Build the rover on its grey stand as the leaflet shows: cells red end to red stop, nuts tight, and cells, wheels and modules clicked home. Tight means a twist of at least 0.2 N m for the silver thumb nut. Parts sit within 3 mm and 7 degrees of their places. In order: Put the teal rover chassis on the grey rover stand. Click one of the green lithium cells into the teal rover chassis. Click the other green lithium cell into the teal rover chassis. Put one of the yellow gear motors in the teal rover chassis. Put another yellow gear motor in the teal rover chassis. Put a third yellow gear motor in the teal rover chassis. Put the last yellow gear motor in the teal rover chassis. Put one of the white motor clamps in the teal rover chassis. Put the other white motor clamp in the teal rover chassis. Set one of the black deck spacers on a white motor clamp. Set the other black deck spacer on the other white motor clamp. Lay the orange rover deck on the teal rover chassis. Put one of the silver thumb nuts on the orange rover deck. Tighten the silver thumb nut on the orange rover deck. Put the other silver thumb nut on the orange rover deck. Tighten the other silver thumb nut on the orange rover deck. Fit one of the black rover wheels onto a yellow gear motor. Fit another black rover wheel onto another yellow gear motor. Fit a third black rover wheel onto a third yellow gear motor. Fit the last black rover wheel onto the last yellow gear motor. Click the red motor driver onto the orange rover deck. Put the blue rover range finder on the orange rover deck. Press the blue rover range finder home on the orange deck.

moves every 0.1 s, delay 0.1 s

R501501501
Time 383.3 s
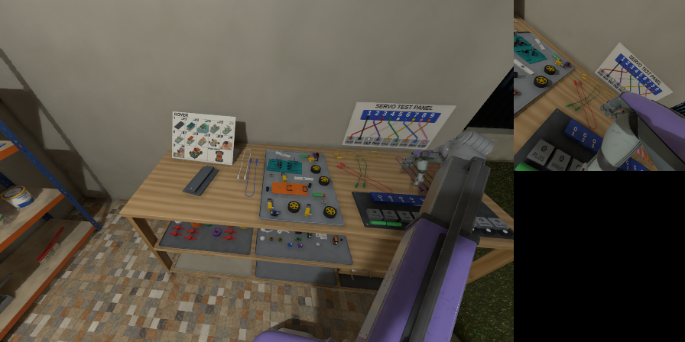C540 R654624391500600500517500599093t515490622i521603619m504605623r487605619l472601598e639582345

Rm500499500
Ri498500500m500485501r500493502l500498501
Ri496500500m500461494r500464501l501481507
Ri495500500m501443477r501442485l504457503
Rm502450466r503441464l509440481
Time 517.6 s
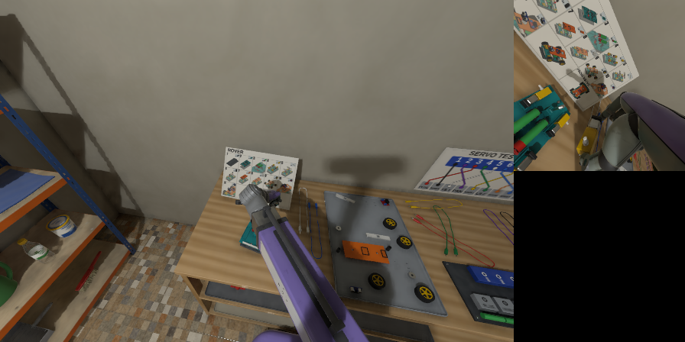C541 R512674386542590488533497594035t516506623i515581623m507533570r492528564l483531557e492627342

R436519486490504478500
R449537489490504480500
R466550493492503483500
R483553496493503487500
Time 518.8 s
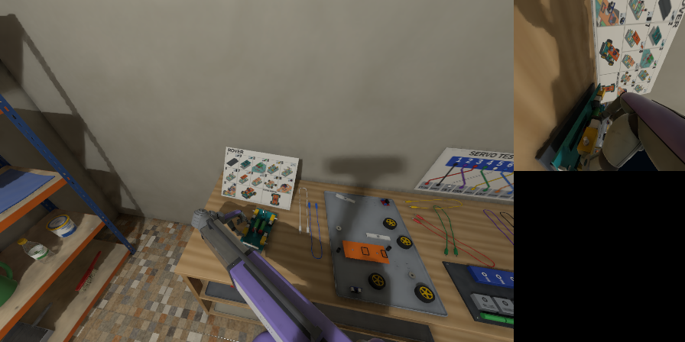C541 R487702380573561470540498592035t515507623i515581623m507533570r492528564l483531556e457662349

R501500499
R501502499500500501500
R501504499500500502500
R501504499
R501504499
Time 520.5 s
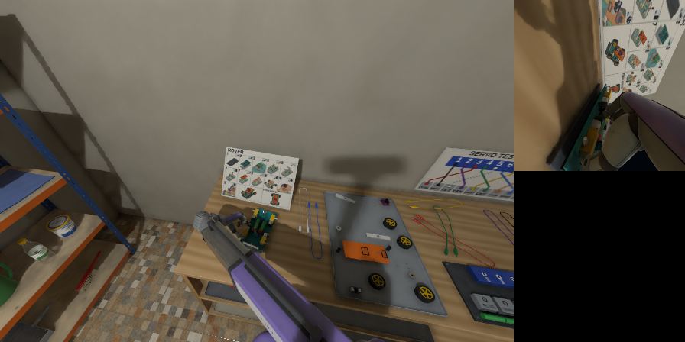C541 R487707380572562470540499592035t515507623i514581623m507533570r492528564l483531556e458665350

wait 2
Rt501513499i502485500r500500499
Rt500504500i500496500l500500501
Rt500499500i500501500r499500500l499500500
Rr499500500l501500500
Rt500499500i500501500r500500499l501500500
Ri500501500r501500500
Rt500497500i500503500
Rt500494499i500509499m500501506r500500503l500500505
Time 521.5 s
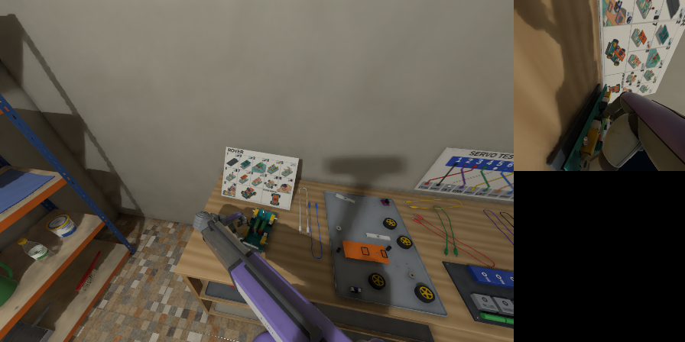C541 R487707380572562470540499592039t515504623i514583623m507533570r492528565l483531556e458665350

Rt500497499i501509498m500502509r499501506
Rt500500499i501506499m500502509r499500506l499501509
Rt500502500m500502508r499502508l500500505
Rt500502500m499502507l500500506
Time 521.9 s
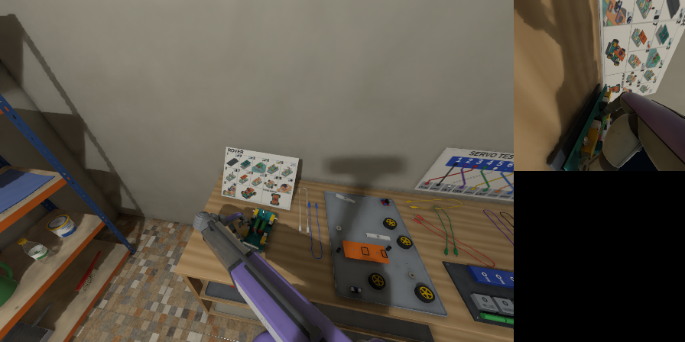C541 R487707380572562470540499592048t515501622i515592622m507534579r492529572l482531563e458665350

R500497499m499501506r500502505l500500505
R500488499m500501504l500502505
R501481499l500501502
R501481499l500501502
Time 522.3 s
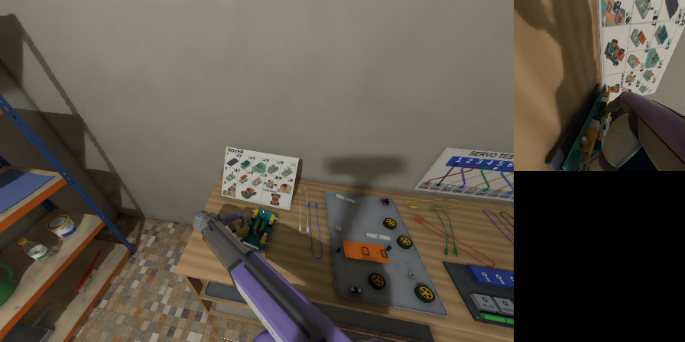C541 R487704380572562470540499592047t515502622i515593621m506536586r491531578l482532569e458662349

R501486499
R500492499
hold
R501499499
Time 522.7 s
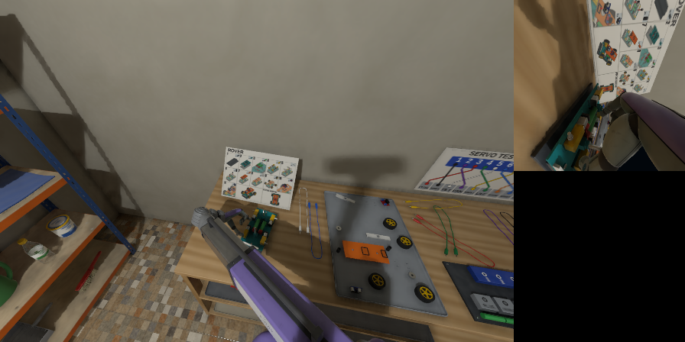C541 R487700380572563470540499592047t515502622i515593621m507536586r492531578l482532570e458659349

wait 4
Rt500499501i500502500
Rt500495501i500505499
Rt500491500i500508498
Rt500490499i500508497
hold
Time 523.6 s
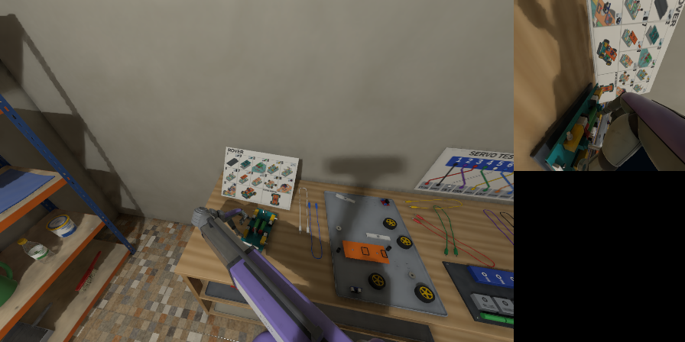C541 R487700380572562470540499592057t515496622i515599620m507536586r492531578l482532570e458659349

Rt500496500
hold
hold
R501486499501501502500t500503500i500498501
R505473500503501505500t500506500i500495502
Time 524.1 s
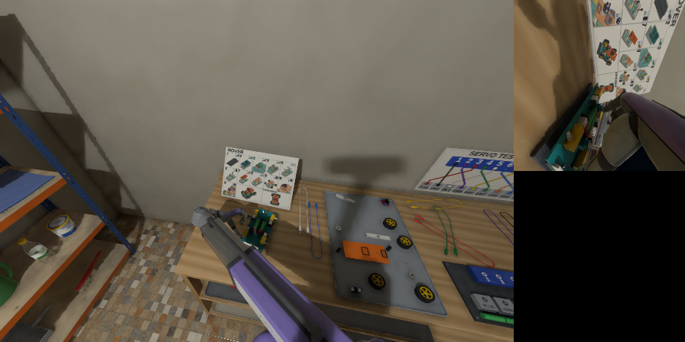C541 R487699380572563470540499592065t515490622i515603619m507536586r492531578l482532570e458657349

R520463505505501510500t500509500i500492502
R537462512506502513500t500510500i500491503
R553471519506503514500t500509498i500491499
R563485524507502514500t500511491i500491494
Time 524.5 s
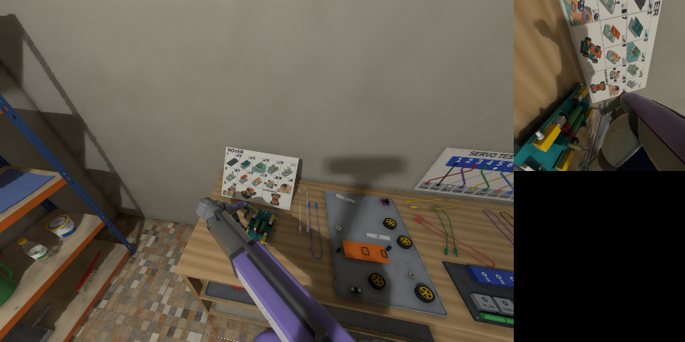C541 R497686384561574472542499591049t515501622i515593621m507536586r492531578l482532570e475641351

R567497526507502513500t500510488i500491489
R567503525507502512500t501509488i501491486
R567506525506502511500t501509492i501490490
R568508525507501511500t501509494i501490495
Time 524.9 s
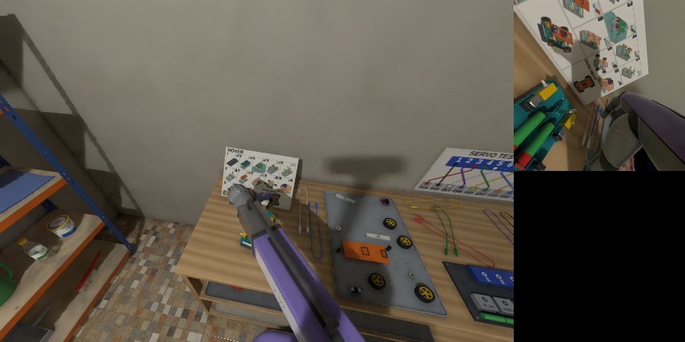C541 R522685395545586477546500589029t516514609i516580609m507536586r492531578l482532570e503637357

R568509526507501511500t501505497i501497498
R568510525507501511500t501504498i501498499
R568510526507502511500t500501500i500498499
R568510526507502510500t500504499i501494498m500499499r500500498l500500499
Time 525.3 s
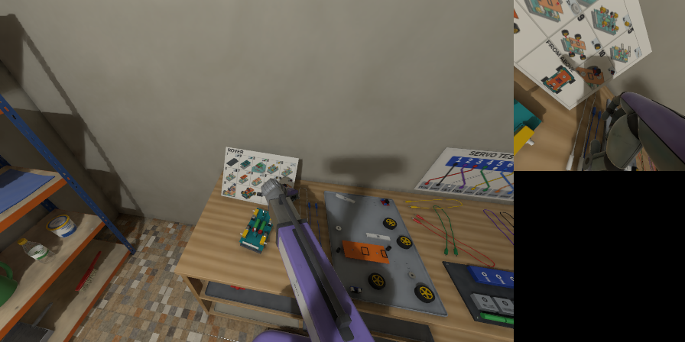C541 R549690406530594483547500588019t517521605i517574605m507536586r492531578l482532570e531638363

R567510525507502510500t500502499i500498500m499500500r500500499l500500501
R567511525507502511500t500504499i500497500m500500499r500500499l501500500
R568511525507502511500t500500499i499501501m500501501r499500500l500500501
R568511525507502510500t500499500r499500500
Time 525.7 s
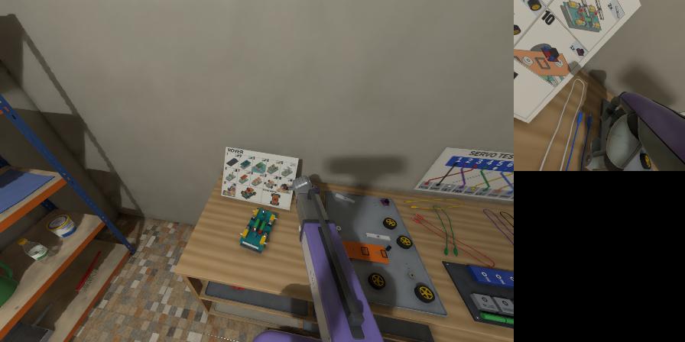C541 R575694417515598491550500587013t517525604i517570605m506536586r491531578l482532570e559640370

R568511525507501510500i500501500
R569511526508502511500
R567512526508502511500r501500500
R566514526508502510500
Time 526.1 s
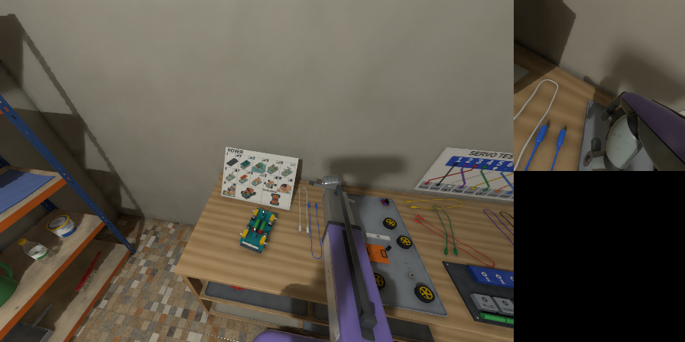C541 R601698427500600500552500585016t517524604i517571605m506537587r491531578l481532570e587644378

R564517524507502510500
R558520521507502510500
R547522517506501508500
R536523513505501507500
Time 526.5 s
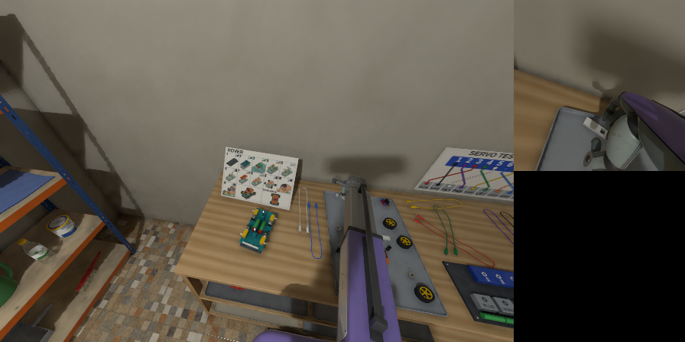C541 R625705437486599509554500584016t517523604i517572605m506537587r492531578l482532570e612652384

R520522508504501505500
R508519503
R502510500
R500504499
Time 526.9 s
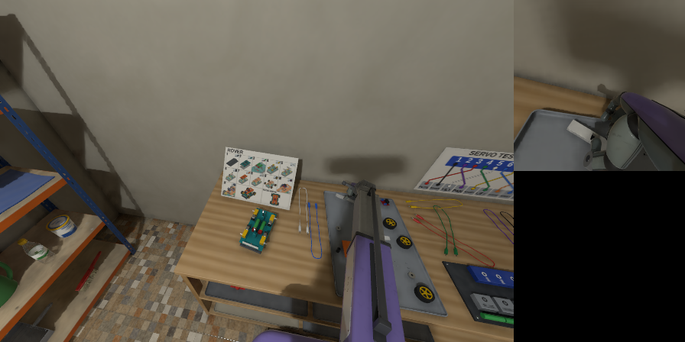C541 R632713440480597513555500584016t517523604i517572605m506537587r492531578l482532570e619659386

hold
hold
hold
R500500499
R500503499
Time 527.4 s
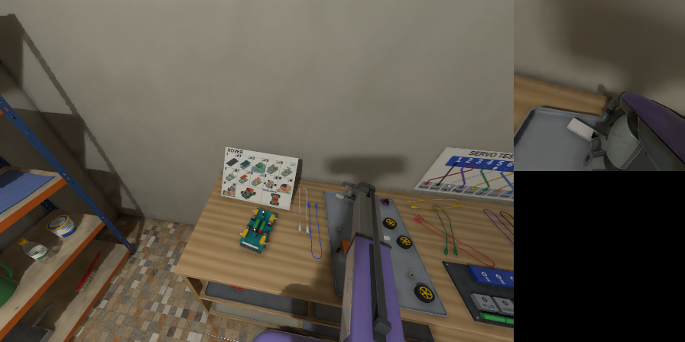C541 R632714440480597513555500584016t517523604i517572605m506537587r492531578l482532570e619660386

R500505498
R500505498
R500505498
R499505499
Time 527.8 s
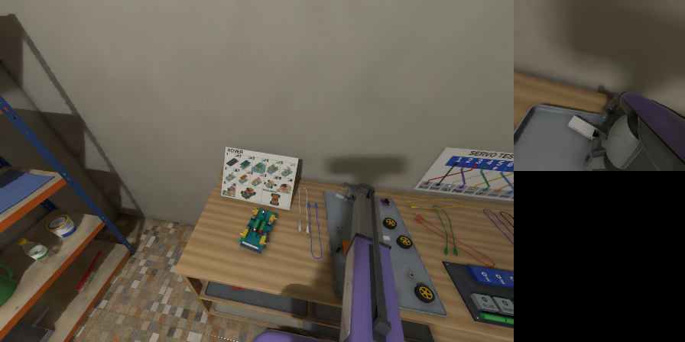C541 R632716440480597513555500584016t517523604i517572605m506537587r492531578l482532570e619662385

R499505499
R500505499
R500506499
R500506499
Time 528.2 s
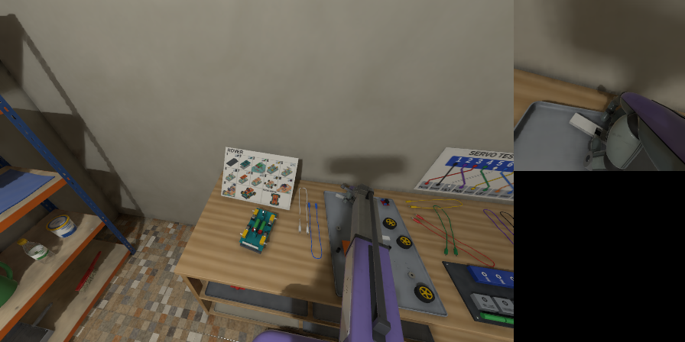C541 R632718440480597513555500584016t517523604i517572605m506537587r492531578l482532570e619664385

R500505499
R500504499
R500503499
R500502499
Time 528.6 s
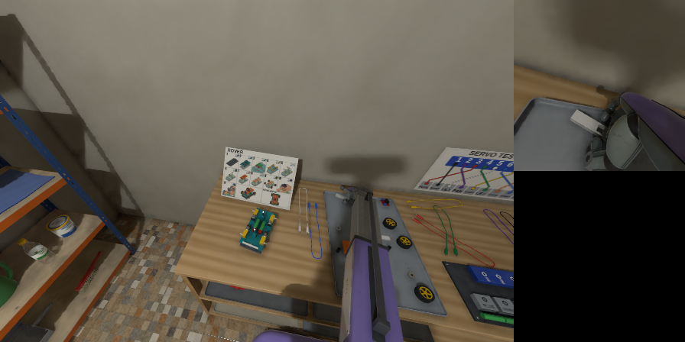C541 R632721440480597513555500584016t517523604i517571605m506537587r492531578l482532570e619666385

R500503499
R500499499
Ri499501501
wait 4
Rt500501500i500499501
Rt500504500i500496500
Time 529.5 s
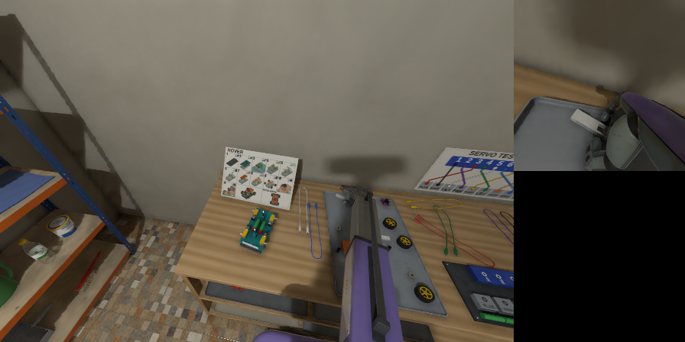C541 R632721440480597513555500584016t517523604i517572605m506537587r492531578l482532570e619666385

Rt501508500i501493500
R500500499500501501500t500510500i501490499
Rt500509500i500495499
R500500499500500500500t500507500i501495499
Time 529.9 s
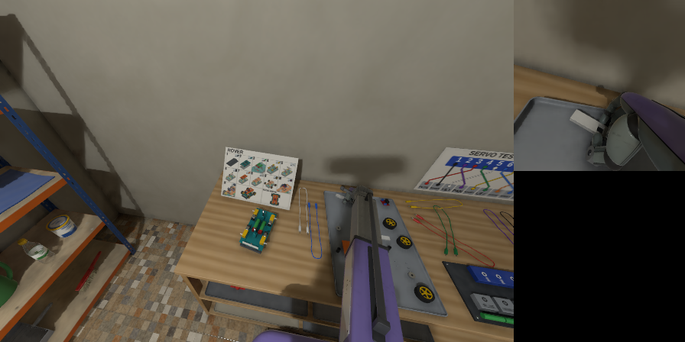C541 R632721440480597514556500583003t517532605i518564605m506537587r492531578l482532570e619666385

Rt500496499i500498499m500499499r500500498l501500500
R500500500m500498496r500499496l501500497
Ri500497498l501499497
R499500500t501501499i501497499m500498496r500499496l501499497
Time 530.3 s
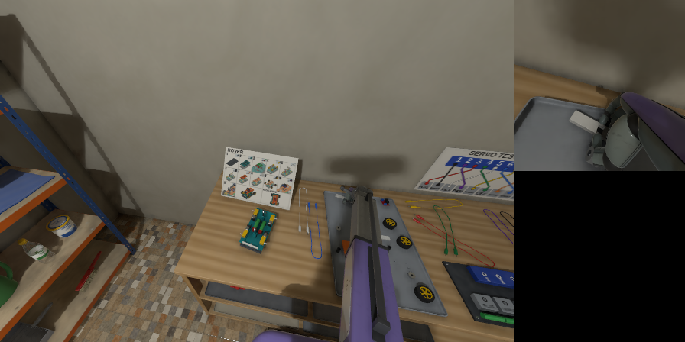C541 R632721440480597513555500583005t517528604i518562604m506535584r492531576l482532568e619666386

R499500499i500497499m500499496r500499496l501500497
R500501499t500502500r500499496
R500501499i501497499m500500497r500499496l501500498
R500502499
hold
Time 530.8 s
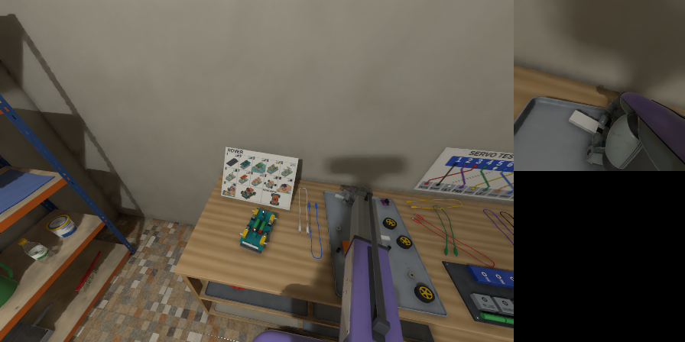C541 R632721440480597513555500583003t518530603i519561604m507534579r492529571l483531563e619666386

Ri500497499
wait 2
R491491496
R479481491500499500500
R461477484500498500500
R446480478500498500500
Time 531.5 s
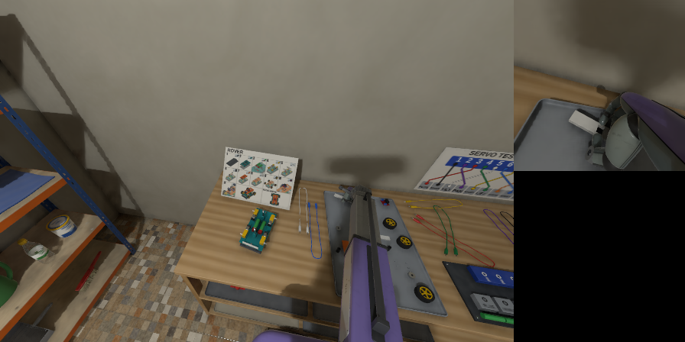C541 R626716438480597513555500584003t518530604i519561604m507534579r492529571l483531563e611661382

R438482475500497501500
R437482474500497501500
R438483475499497501500
R438482475499497501500
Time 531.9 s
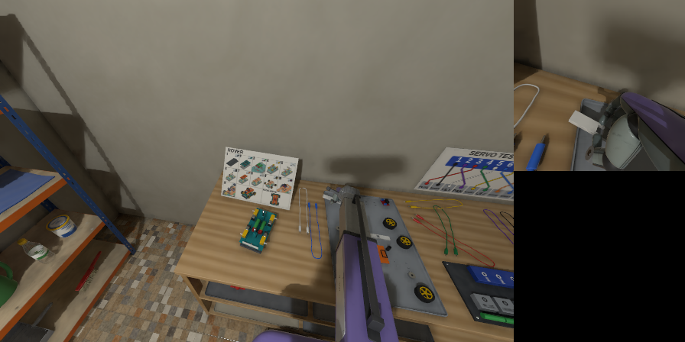C541 R602709428479597513552500585003t518530604i519561604m507534579r492529571l483531563e590655371

R438482475499497501500
R438483475500497501500
R438483475500497501500
R437483475499497501500
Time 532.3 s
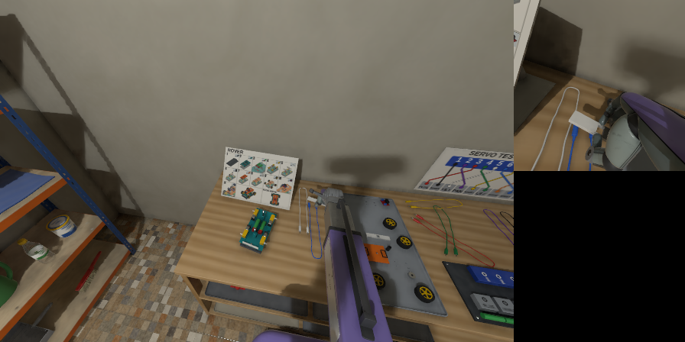C541 R577703418479597511549500587003t518530604i519561604m507534579r492529571l483531563e570648360

R436482475499497501500
R437482475499497501500
R438483475499497501500
R438484475499497501500
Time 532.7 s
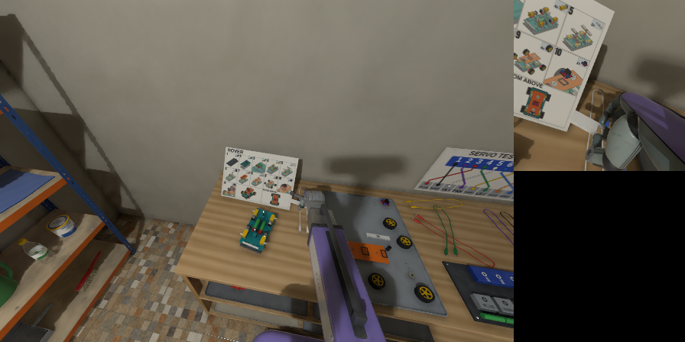C541 R551696408478597510546501589003t518530604i519561604m507534579r492529571l483531563e549642350

R437484476500496501500
R437485477500496501500
R439488481499497501500
R443493485499497501500
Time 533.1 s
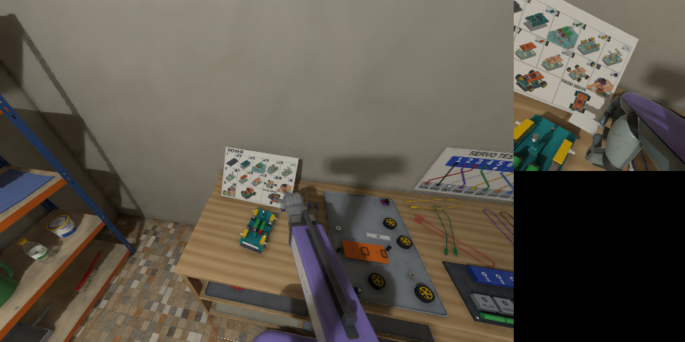C541 R526690399478597509542501591003t518530604i519561604m507534579r492529571l483531563e530637341

R454501494499497501500
R466509502499497501500
R482513508
R495511509500499501500
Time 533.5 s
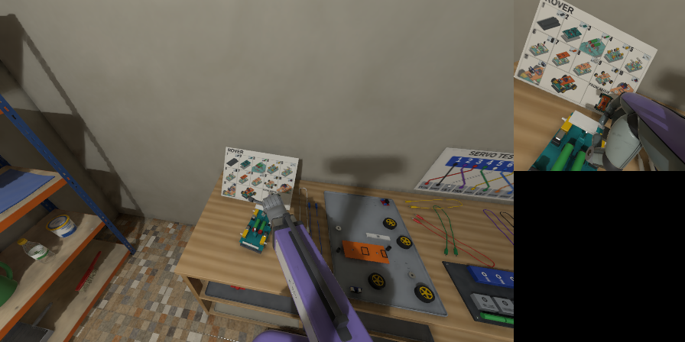C541 R509691397477597507538503592003t518530604i519561604m507534579r492529571l483531563e520639342

R501507506
hold
hold
hold
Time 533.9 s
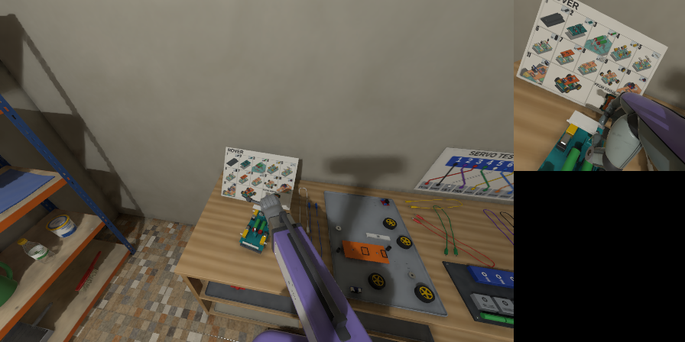C541 R508694399476597506538503592003t518530604i519561604m507534579r492529571l483531563e520641344

hold
R501500499
R501501499500502501500
R501503499499503501500
R500504499
R500505499
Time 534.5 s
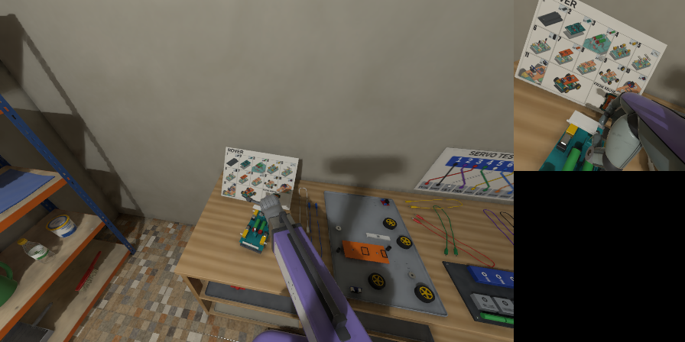C541 R509695399476597506540504591003t518530604i519561604m507534579r492529571l483531563e519642345

R501506499
R501506499
R501505499
R501505499
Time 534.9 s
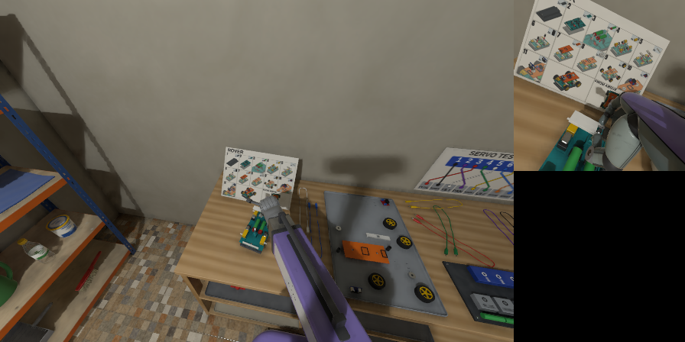C541 R508697399476597506540504591003t518530604i519561604m507534579r492529571l483531563e519644345

R501505499
R501505499
R500505499
R500505499
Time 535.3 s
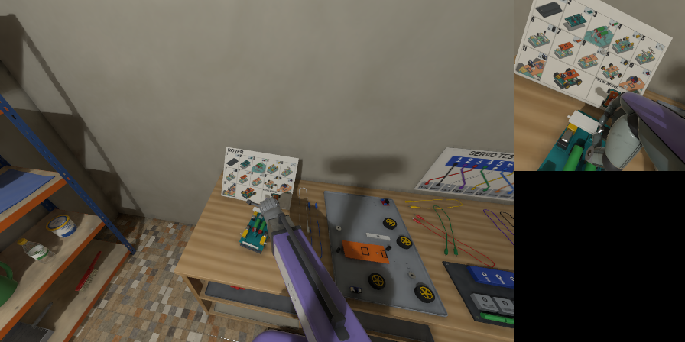C541 R509700399476597506540504591003t518530604i519561604m507534579r492529571l483531563e519646345

R500505499
R501506499
R501506499
R501505499
